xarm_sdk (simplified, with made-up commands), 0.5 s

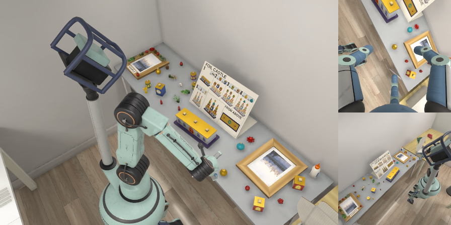R 286 -171 300, 48 34 -80, 59 -80 1, 99, tips 0 -61 147, 48 28 147, -48 28 147. Base. Camera -164 -695 1474, 30 58 -75, 82 -56 -10
arm.set_servo_cartesian([286.2, -171.4, 299.8, 179.0, -36.5, 37.0])
arm.set_gripper_position(591)
arm.move_thumb(0.0, -60.6, 147.4)
arm.move_index(48.2, 27.9, 147.0)
arm.move_middle(-48.3, 27.9, 147.0)
base.move(0.0, 0.0, 0.0)

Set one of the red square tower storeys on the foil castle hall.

arm.set_servo_cartesian([307.6, -218.0, 278.0, 168.9, -20.1, 30.5])
arm.set_gripper_position(634)
arm.move_thumb(0.0, -61.1, 146.5)
arm.move_index(52.6, 30.4, 146.1)
arm.move_middle(-52.6, 30.4, 146.1)
base.move(0.0, 0.1, 0.0)
